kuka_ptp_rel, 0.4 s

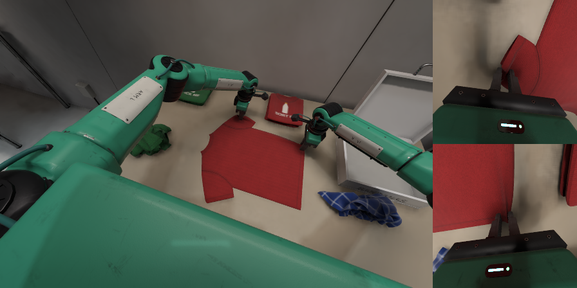R joints 67 32 -84 76 -108 78 -45, 668 -200 815, 1 0 -100, 100 1 1, 15. L joints 82 9 -116 46 -76 64 -54, 755 115 814, 1 0 -100, -100 -1 -1, 15. Torso joints 680. Base. Head 20 55. Camera 123 24 1460, 54 20 -82, 34 -94 0

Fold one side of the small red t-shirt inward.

R: PTP_REL {A1 -0.14, A2 0.44, A3 -0.08, A4 1.14, A5 -0.23, A6 -0.02, A7 0.72}
R: GRIP(7.8)
L: PTP_REL {A1 0.29, A2 0.76, A3 -0.13, A4 1.70, A5 -0.24, A6 -0.35, A7 0.91}
L: GRIP(6.9)
